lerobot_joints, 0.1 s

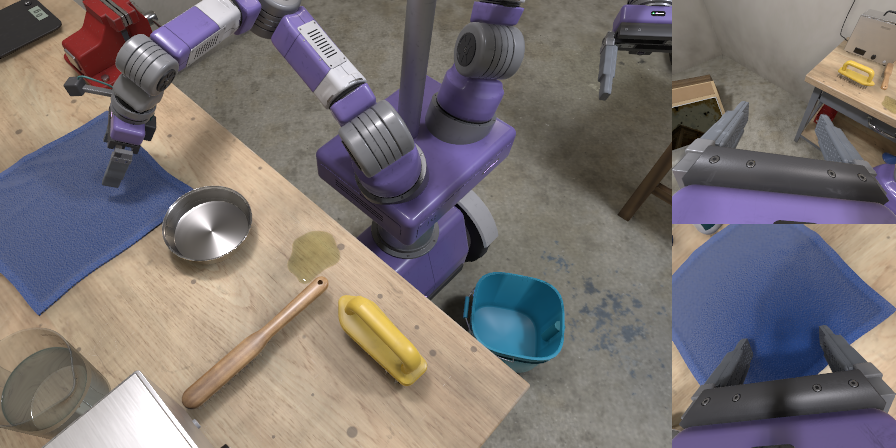R joints 17 -70 -48 109 -86 77 -129, -266 -559 944, -30 -48 -82, -85 52 0, 94. L joints -29 -18 -8 122 29 35 116, 364 35 1105, 51 -73 -45, -84 -53 -9, 94. Torso joints 38. Camera 476 -671 1646, -42 36 -84, 69 72 -4
{"right_j1.pos": 16.6, "right_j2.pos": -69.6, "right_j3.pos": -48.4, "right_j4.pos": 109.3, "right_j5.pos": -86.1, "right_j6.pos": 76.6, "right_j7.pos": -129.4, "right_grip.pos": 100, "left_j1.pos": -29.4, "left_j2.pos": -18.0, "left_j3.pos": -8.1, "left_j4.pos": 121.7, "left_j5.pos": 29.0, "left_j6.pos": 35.3, "left_j7.pos": 115.5, "left_grip.pos": 100, "t1.pos": 37.8}

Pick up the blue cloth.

{"right_j1.pos": 17.5, "right_j2.pos": -68.4, "right_j3.pos": -52.3, "right_j4.pos": 110.1, "right_j5.pos": -86.4, "right_j6.pos": 72.0, "right_j7.pos": -128.7, "right_grip.pos": 100, "left_j1.pos": -29.4, "left_j2.pos": -17.9, "left_j3.pos": -8.0, "left_j4.pos": 121.5, "left_j5.pos": 28.9, "left_j6.pos": 35.4, "left_j7.pos": 115.7, "left_grip.pos": 100, "t1.pos": 37.0}
